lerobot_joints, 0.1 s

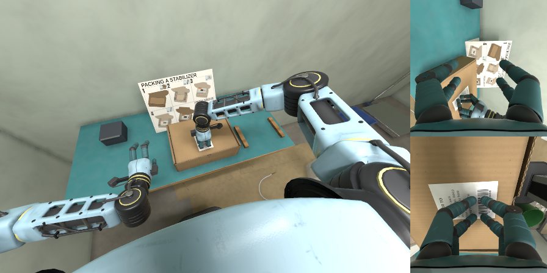R joints 82 32 -112 95 79 -64 -113, 455 -111 122, 2 0 -100, -100 0 -2, 5, tips 19 -11 131, 19 11 131, -19 11 131, -19 -11 131. L joints 55 50 -104 143 -17 -94 -83, 399 128 252, 88 -2 -48, 48 -1 88, 69, tips 19 43 131, 19 -42 131, -19 -43 132, -19 42 131. Torso joints 791. Base. Head -18 57. Camera 118 -13 718, 52 -17 -84, -30 -95 1
{"right_j1.pos": 82.1, "right_j2.pos": 31.5, "right_j3.pos": -111.8, "right_j4.pos": 94.5, "right_j5.pos": 79.2, "right_j6.pos": -64.1, "right_j7.pos": -113.0, "right_grip.pos": 5, "right_thumb_x.pos": 18.6, "right_thumb_y.pos": -10.9, "right_thumb_z.pos": 130.8, "right_index_x.pos": 18.6, "right_index_y.pos": 10.7, "right_index_z.pos": 130.7, "right_middle_x.pos": -18.6, "right_middle_y.pos": 10.7, "right_middle_z.pos": 130.8, "right_ring_x.pos": -18.6, "right_ring_y.pos": -10.6, "right_ring_z.pos": 130.8, "left_j1.pos": 55.1, "left_j2.pos": 50.0, "left_j3.pos": -104.1, "left_j4.pos": 143.5, "left_j5.pos": -17.4, "left_j6.pos": -94.2, "left_j7.pos": -83.2, "left_grip.pos": 62, "left_thumb_x.pos": 18.8, "left_thumb_y.pos": 42.9, "left_thumb_z.pos": 131.4, "left_index_x.pos": 18.6, "left_index_y.pos": -42.2, "left_index_z.pos": 131.0, "left_middle_x.pos": -18.6, "left_middle_y.pos": -42.7, "left_middle_z.pos": 131.6, "left_ring_x.pos": -18.6, "left_ring_y.pos": 42.3, "left_ring_z.pos": 131.1, "t1.pos": 791.1, "forward.pos": 0.0, "left.pos": 0.0, "turn_left.pos": 0.0, "pan.pos": -17.7, "tilt.pos": 57.0}

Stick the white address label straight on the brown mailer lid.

{"right_j1.pos": 81.9, "right_j2.pos": 33.7, "right_j3.pos": -112.7, "right_j4.pos": 98.8, "right_j5.pos": 77.7, "right_j6.pos": -64.0, "right_j7.pos": -110.6, "right_grip.pos": 0, "right_thumb_x.pos": 18.6, "right_thumb_y.pos": -0.9, "right_thumb_z.pos": 126.8, "right_index_x.pos": 18.6, "right_index_y.pos": -5.3, "right_index_z.pos": 123.7, "right_middle_x.pos": -18.6, "right_middle_y.pos": -5.3, "right_middle_z.pos": 123.8, "right_ring_x.pos": -18.6, "right_ring_y.pos": 5.4, "right_ring_z.pos": 123.8, "left_j1.pos": 55.1, "left_j2.pos": 49.9, "left_j3.pos": -104.1, "left_j4.pos": 143.5, "left_j5.pos": -17.4, "left_j6.pos": -94.3, "left_j7.pos": -83.2, "left_grip.pos": 62, "left_thumb_x.pos": 18.8, "left_thumb_y.pos": 43.2, "left_thumb_z.pos": 131.4, "left_index_x.pos": 18.6, "left_index_y.pos": -42.6, "left_index_z.pos": 131.0, "left_middle_x.pos": -18.6, "left_middle_y.pos": -43.1, "left_middle_z.pos": 131.6, "left_ring_x.pos": -18.6, "left_ring_y.pos": 42.7, "left_ring_z.pos": 131.1, "t1.pos": 790.8, "forward.pos": -0.2, "left.pos": 0.0, "turn_left.pos": 0.0, "pan.pos": -17.6, "tilt.pos": 57.0}
